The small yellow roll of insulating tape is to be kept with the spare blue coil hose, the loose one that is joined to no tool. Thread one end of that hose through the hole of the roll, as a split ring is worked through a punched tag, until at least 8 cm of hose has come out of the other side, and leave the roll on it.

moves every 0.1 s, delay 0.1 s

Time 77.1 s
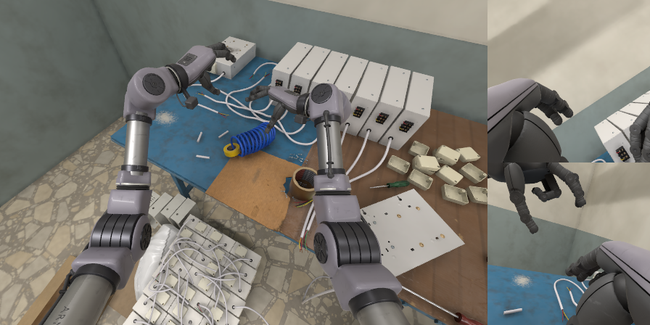C555 R510613383441580513453453575096t515488623i526602626m505606626r484606622l460602603e546604281 L484586392546571554460571442081t515501624i525405626m505406625r489460566l473462559e437612288 E506554

Lt540471497i502483495m500484500r500500513l500501504
Lt557444482i504464483m500468496r499483543l500497522
Lt545424463i505459475m500453483r495434551l494466543
Lt503421453i503472479m500459479r492404523l486428531
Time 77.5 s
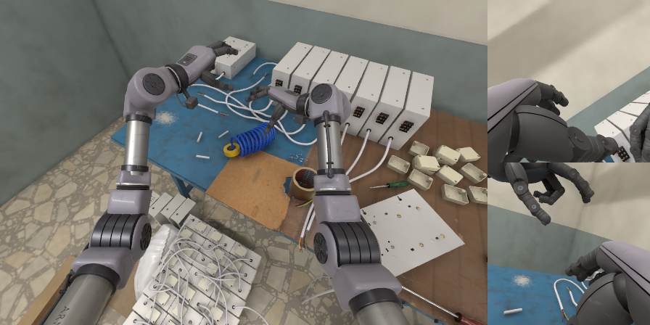C555 R510613383441580513453453575096t515488623i526602626m505606626r484606622l460602603e546604281 L484586392546571554460571442057t578437600i529365606m505364616r486423620l471448596e437612288 E506554

Lt485447466i502487488m500479486r492413488l483420501
Lt484477485i500497497m500491492r496462484l490454489
Lt490494498i500502502m500502501r499490492
Lt493504507i499511511m500540520r502518512l501502502
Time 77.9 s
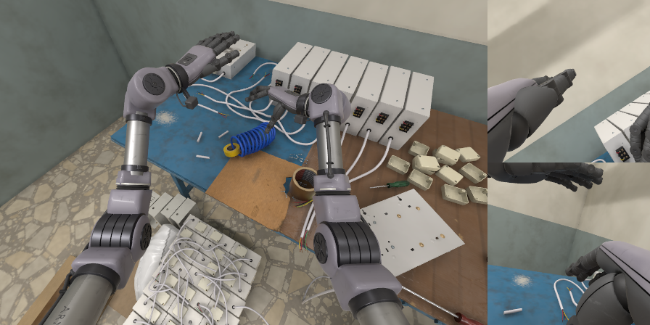C555 R510613383441580513453453575096t515488623i526602626m505606626r484606622l460602603e546604281 L484586392546571554460571442028t559399576i530360601m505352608r481362604l457385592e437612288 E506554

Lt490512514i498516514m500593507r506565515l507533513
Lt483518516i498521515m500602462r508597482l515571496
Lt480518512i498514509m500567442r506579448l515573466
Lt484510505i499511506m500520456r502536442l508544454
